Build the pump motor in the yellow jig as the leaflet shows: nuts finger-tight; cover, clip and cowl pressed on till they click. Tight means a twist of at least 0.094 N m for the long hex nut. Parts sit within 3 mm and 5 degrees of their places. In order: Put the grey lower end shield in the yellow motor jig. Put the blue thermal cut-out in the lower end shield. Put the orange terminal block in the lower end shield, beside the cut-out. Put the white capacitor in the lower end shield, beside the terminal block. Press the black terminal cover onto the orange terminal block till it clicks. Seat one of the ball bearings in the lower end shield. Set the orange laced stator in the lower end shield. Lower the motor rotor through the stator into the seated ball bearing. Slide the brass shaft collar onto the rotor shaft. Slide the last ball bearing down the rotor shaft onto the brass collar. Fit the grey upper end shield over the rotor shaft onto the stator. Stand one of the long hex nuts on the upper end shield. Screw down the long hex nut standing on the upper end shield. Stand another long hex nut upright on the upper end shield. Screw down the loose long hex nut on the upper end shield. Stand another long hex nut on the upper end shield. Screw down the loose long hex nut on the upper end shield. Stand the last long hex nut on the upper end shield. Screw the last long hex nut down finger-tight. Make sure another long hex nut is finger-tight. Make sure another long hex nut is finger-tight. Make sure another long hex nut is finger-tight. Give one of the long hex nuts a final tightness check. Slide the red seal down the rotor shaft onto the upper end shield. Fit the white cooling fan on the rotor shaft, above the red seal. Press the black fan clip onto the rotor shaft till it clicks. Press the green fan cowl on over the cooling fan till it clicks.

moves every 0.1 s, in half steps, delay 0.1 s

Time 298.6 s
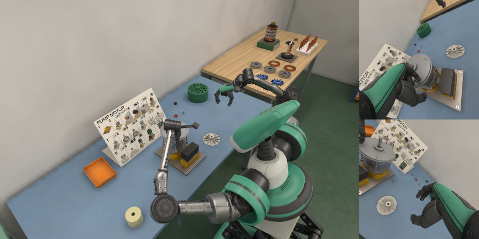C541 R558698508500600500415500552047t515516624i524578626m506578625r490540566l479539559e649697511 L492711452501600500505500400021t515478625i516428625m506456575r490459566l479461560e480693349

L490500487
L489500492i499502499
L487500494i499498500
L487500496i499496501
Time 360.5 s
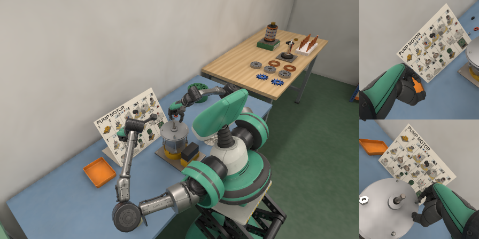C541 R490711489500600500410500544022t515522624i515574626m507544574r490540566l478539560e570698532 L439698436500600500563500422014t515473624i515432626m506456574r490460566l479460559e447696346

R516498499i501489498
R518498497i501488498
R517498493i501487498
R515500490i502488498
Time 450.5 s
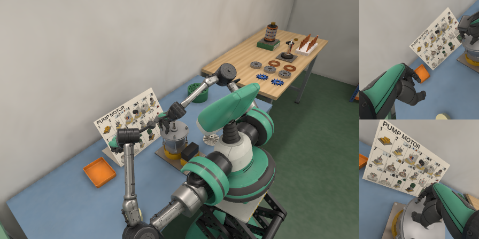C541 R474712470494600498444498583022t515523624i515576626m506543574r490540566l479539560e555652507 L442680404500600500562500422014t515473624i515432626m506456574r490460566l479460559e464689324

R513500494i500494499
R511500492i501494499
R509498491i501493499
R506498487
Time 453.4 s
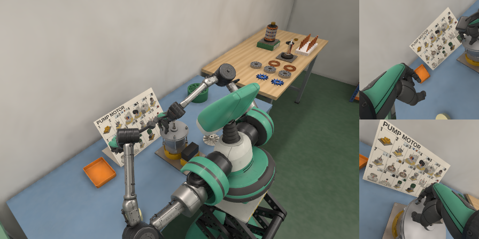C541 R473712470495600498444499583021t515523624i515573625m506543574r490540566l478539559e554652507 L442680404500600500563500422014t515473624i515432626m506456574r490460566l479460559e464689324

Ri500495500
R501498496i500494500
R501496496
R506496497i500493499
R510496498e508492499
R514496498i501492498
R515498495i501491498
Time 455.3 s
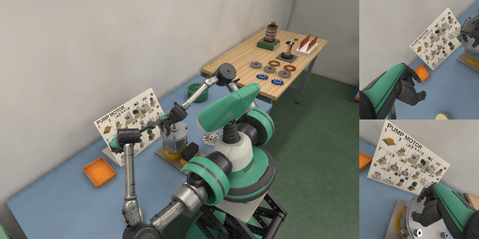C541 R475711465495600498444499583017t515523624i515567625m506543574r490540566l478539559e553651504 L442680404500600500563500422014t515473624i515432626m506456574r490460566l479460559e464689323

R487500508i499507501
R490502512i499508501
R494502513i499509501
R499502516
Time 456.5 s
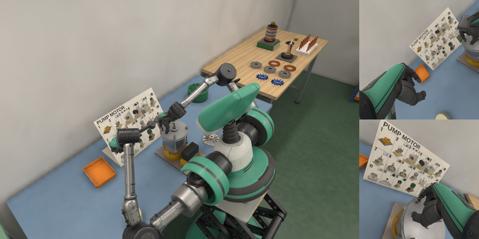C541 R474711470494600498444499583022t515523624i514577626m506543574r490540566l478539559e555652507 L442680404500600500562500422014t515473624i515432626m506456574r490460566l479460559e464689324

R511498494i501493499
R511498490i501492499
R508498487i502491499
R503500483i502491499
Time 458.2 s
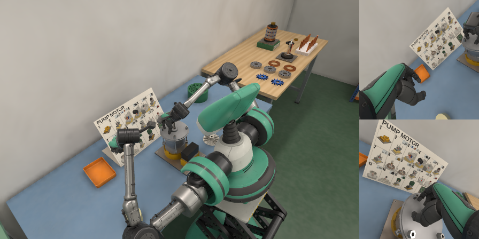C541 R478711469495600498445498583020t515523624i515573626m506543574r490540566l478539559e557651508 L442680404500600500562500422014t515473624i515432626m506456574r490460566l479460559e464689323

R472500504i500498499
R479500497i500497499
R489498498
R498498498
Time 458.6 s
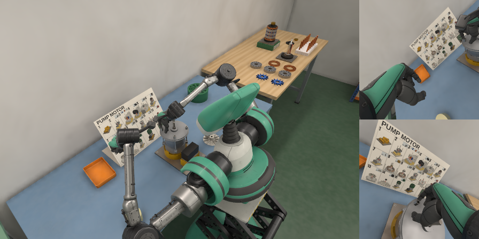C541 R473711471495600498445499583020t515523624i515572626m506543574r490540566l478539559e554652507 L442680404500600500563500422014t515473624i515432626m506456574r490460566l479460559e464689324

hold
hold
R500500500
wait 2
R498500502500504498500i500498500
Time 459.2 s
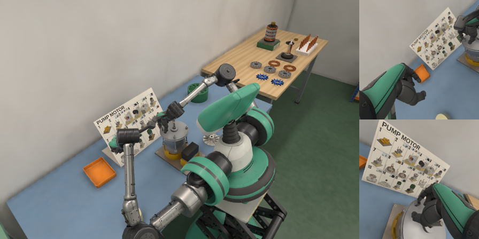C541 R472711471495600498445499583020t515523624i515572625m506543574r490540566l478539559e554652507 L442680404500600500563500422014t515473624i515432626m506456574r490460566l479460559e464689324

R497500505501508496500t499504500i500495500
R495502507501510496500t500504500i500495500
R495502509503512495500i500496500
R495502509501510496500t501500500
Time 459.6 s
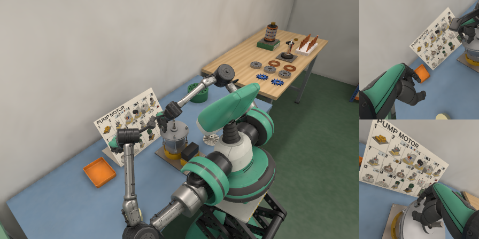C541 R472712472497600499449499586014t515526624i515567626m506543574r490540566l478539559e553652505 L442680404500600500563500422014t515473624i515432626m506456574r490460566l479460559e464689323

R497500505501508496500t500505499i501493498m500500499r500500499
R499500504t500499501i500499500m500500501r500500501
Rt500504500i501494499m500500499r500500499
R500498500500502500500t499499501i499503501m500500501r500500501
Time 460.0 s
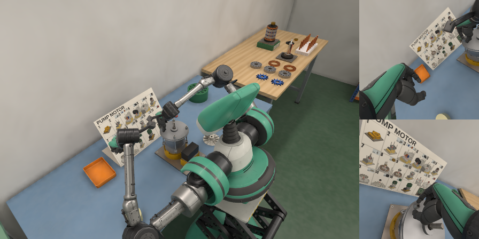C541 R471712473499600500454500589011t515527624i516564625m506543574r490540566l478539559e551653504 L442680404500600500563500422014t515473624i515432626m506456574r490460566l479460559e464689324

hold
Rt500499500
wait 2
Rt500506500i501495500
Rt500505500
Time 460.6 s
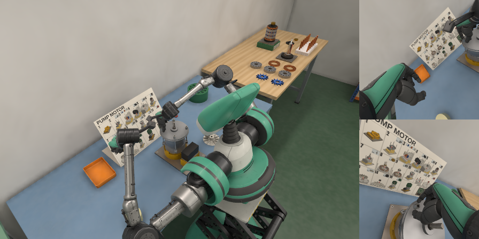C541 R471712473499600500454500589012t515528624i515565626m506543575r490540566l478539559e550652504 L442680404500600500562500422014t515473624i515432626m506456574r490460566l479460559e464689324

Rt500505500i501494500
Rt500504500i500494500
Rt500504500i500495500
Rt500500499i500497500
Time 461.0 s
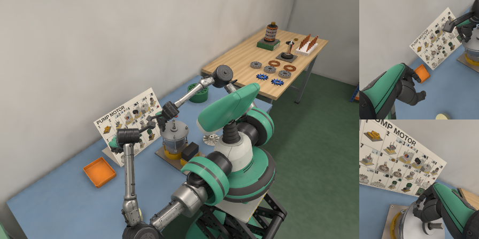C541 R471712473499600500454500589003t515533624i516559626m506543575r490540566l478539559e550652504 L442680404500600500563500422014t515473624i515432626m506456574r490460566l479460559e464689324

Rt501516494i503484493m500500498r500500498
Rt503531486i506469484m500500497r500500497l501500498
Rt506541477i509460473m500500497
Ri508462475m500500497r500500497l501501497
Ri508461475m500500497r500500497
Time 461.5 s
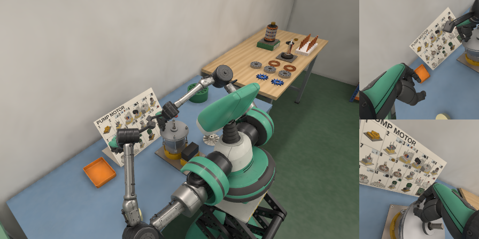C541 R471712473500600500454500589000t515535624i516556625m506543572r490540564l479539558e550652504 L442680404500600500563500422014t515473624i515432626m506456574r490460566l479460559e464689324

Rm500500497l501500498
Rm500500497r500500497l500500498
hold
Rm500500497r500500497l500500498
R500500500500506500500
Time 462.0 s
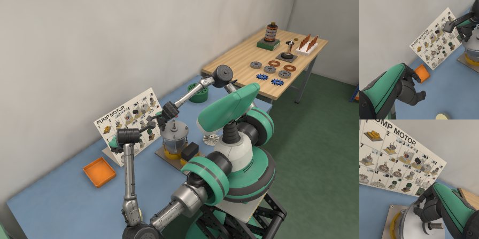C541 R471712473499600500454500589000t515536623i516557625m506544568r490540560l479540554e550652504 L442680404500600500563500422014t515473624i515432626m506456574r490460566l479460559e464689324

R500500500500516500500m500500497r500501498l500501498
R500498500500526500500
R500498500500530498500
R500500500500530498500i508461474m500501498r500501499l500501499
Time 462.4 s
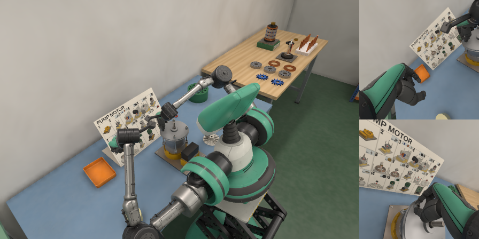C541 R471712473499600500464500593000t514536623i517557625m507544565r490541558l479540552e548652502 L442680404500600500563500422014t515473624i515432626m506456574r490460566l479460559e464689324

R500500502500528500500
R502498502500522500500
R502498500500512500500t509540478i508461475r499501499
hold
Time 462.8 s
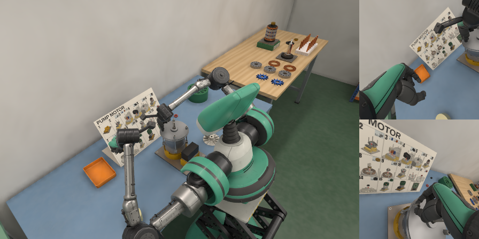C541 R471712473500600500482500598000t512536623i517556625m507545563r490542557l478541551e545652498 L442680404500600500563500422014t515473624i515432626m506456574r490460566l479460559e464689324

hold
hold
hold
R502498502500512500500t510540478r500501499
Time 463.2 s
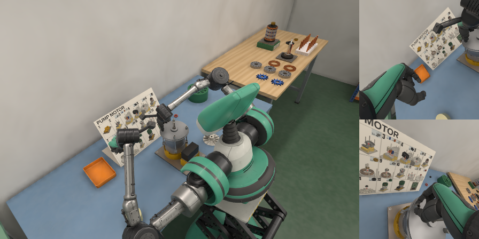C541 R471712473500600500484500599000t513536623i517556625m507545563r490542556l478541551e544652498 L442680404500600500562500422014t515473624i515432626m506456574r490460566l479460559e464689324

R502498502500522500500
R500498500500518500500
R500498500
hold
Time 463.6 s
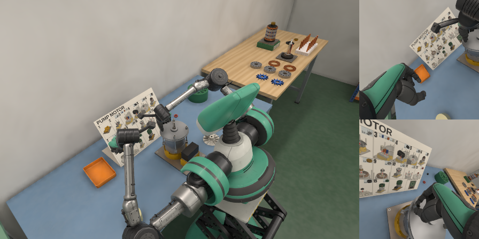C541 R471712473500600500494500600000t513536623i517556625m507545563r490543556l478541551e543653496 L442680404500600500563500422014t515473624i515432626m506456574r490460566l479460559e464689324

hold
Rt510540477i508462475
hold
hold
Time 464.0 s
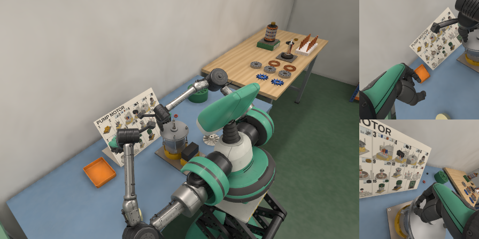C541 R471712473500600500494500600000t513536623i517556625m507545563r490543556l478541551e543653496 L442680404500600500563500422014t515473624i515432626m506456574r490460566l479460559e464689324

R500498500500512500500
R500498500500524500500
R500498500500530500500
R500498500500528500500
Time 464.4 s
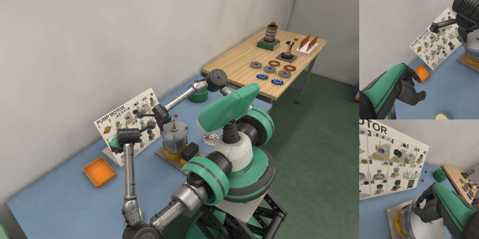C541 R471712473500600500502500600000t514536623i517556625m507545563r490543556l478541551e541653495 L442680404500600500563500422014t515473624i515432626m506456574r490460566l479460559e464689324

R500498500500518500500
Rt511540477e499496492
hold
hold
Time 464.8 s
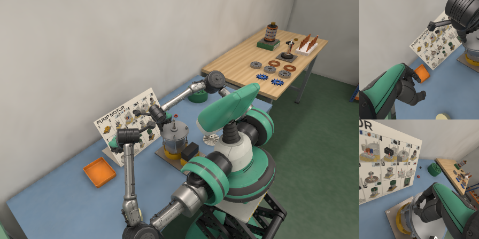C541 R471712473500600500516500599000t514536623i517556625m507545563r490543556l478541551e539653492 L442680404500600500562500422014t515473624i515432626m506456574r490460566l479460559e464689324

R500498500500510500500e498494490
R500498500500522500500e488504488
R498498500500530500500e481520495
R498498500500528500500e478530502
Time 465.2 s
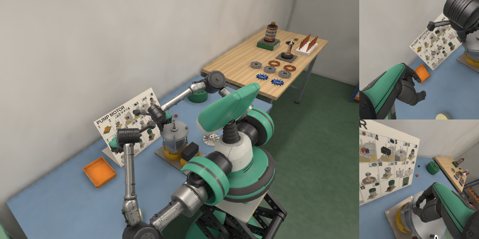C541 R471712473500600501522499597000t517535624i516556625m507545563r490543556l478541551e539653491 L442680404500600500563500422014t515473624i515432626m506456574r490460566l479460559e464689324

R498498502500518500500
hold
hold
R498498502500512500500
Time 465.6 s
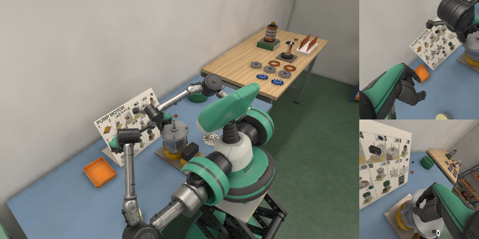C541 R471712473500600500535500594000t517535624i516556625m507545563r490543556l478541551e536657491 L442680404500600500563500422014t515473624i515432626m506456574r490460566l479460559e464690324

R498498502500524500500
R496498503500530500500e489500482
R496498503500528502500e492492477
R498498502500518502500
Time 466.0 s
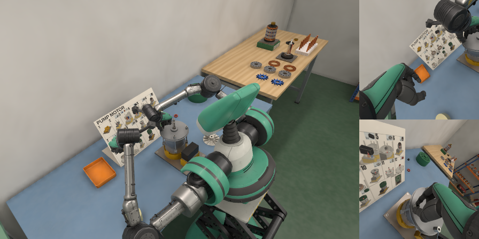C541 R471712473501600500547499588000t518535624i516556625m507545563r490543556l478541551e534657489 L442680404500600500563500422014t515473624i515432626m506456574r490460566l479460559e464689323

hold
R496498503500502500500t506540477
hold
hold
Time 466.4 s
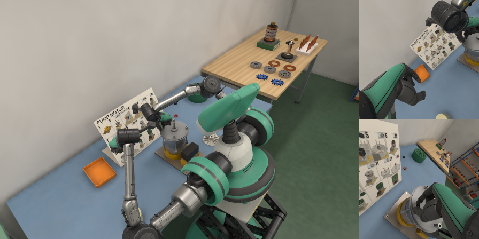C541 R471712473500600500554500584000t517535624i516556625m507545563r490543556l478541551e534657487 L442680404500600500563500422014t515473624i515432626m506456574r490460566l479460559e464690324

R498498502500512500500e498494488
R498498502500524500500e496490478
R496498503500530500500e496490472
R498498502500528502500
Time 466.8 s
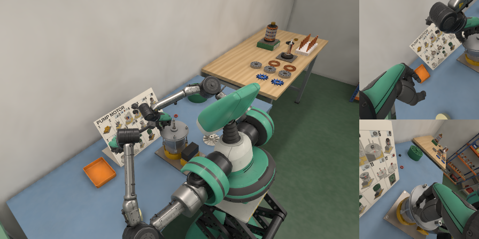C541 R471712473500600500562499578000t517536624i516556625m507545563r490543556l478541551e533656485 L442680404500600500563500422014t515473624i515432626m506456574r490460566l479460559e464689324

R498498502500518502500e496496486
hold
hold
Rt506540478i509461475
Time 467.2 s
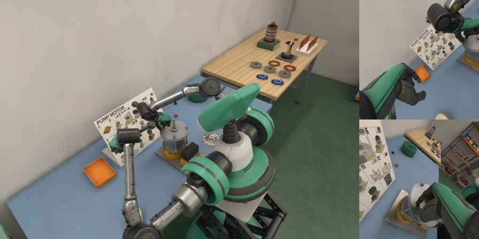C541 R471712473500600500570500571000t517536624i516557625m507545563r490543556l478541551e532655482 L442680404500600500563500422014t515473624i515432626m506456574r490460566l479460559e464689323

R498498502500502500500
R498498502500512500500e498498488
R498498502500524500500e494496477
R498498502500528500500e494496475
R498496502500528500500e496496476
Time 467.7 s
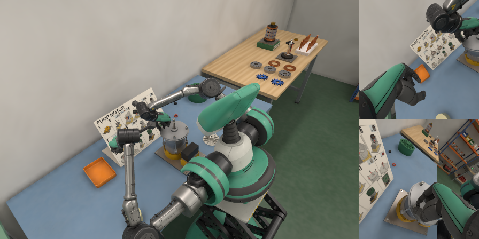C541 R471712473500600500576500565000t516536624i516557625m507545563r490543556l478541551e532655479 L442681404500600500562500422014t515473624i515432626m506456574r490460566l479460559e464689324

R498496502500518502500
hold
hold
R499498504500506500500t505538478i509460474e499500494
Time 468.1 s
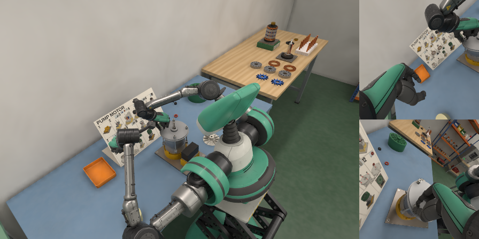C541 R471712473500600500583500555000t516536624i516557625m507545563r490543556l478541551e531654476 L442680404500600500562500422014t515473624i515432626m506456574r490460566l479460559e464689323

R499498504500512500500e496500488
R499496504500516500500
R500496502500516500500e498498488
hold
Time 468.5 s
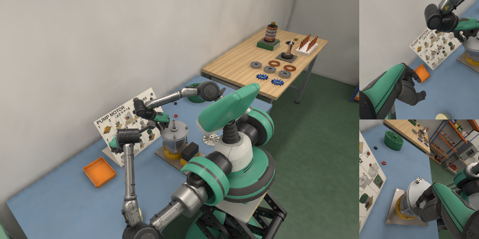C541 R471712473500600500587500549000t515536623i516557625m507545563r490543556l478541551e530654475 L442680404500600500563500422014t515473624i515432626m506456574r490460566l479460559e464689324

R500496502
hold
hold
Rt505530486i506468482
Rt502511497i502488496
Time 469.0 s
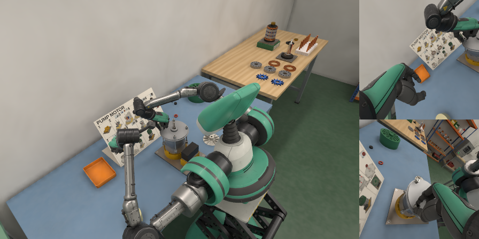C541 R471712473500600500589500546000t514536623i516557625m507545563r490543556l478541551e530654474 L442680404500600500563500422014t515473624i515432626m506456574r490460566l479460559e464689323

Rt500499500i500501500
hold
Rt500499499i499502499
Rt501499499i500502499
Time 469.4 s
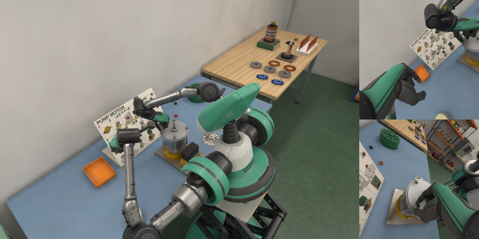C541 R471712473500600500589500546003t514534624i516559626m507545563r490543556l478541551e530654474 L442680404500600500563500422014t515473624i515432626m506456574r490460566l479460559e464689323

Rt500495500i499505500m500500502r500499501l500499501
Rt501493500i499507500r500499502l500499504
Rm500499507r500498506l500499503
R500500500t501497501i500502500m500499504r500499504l501499506
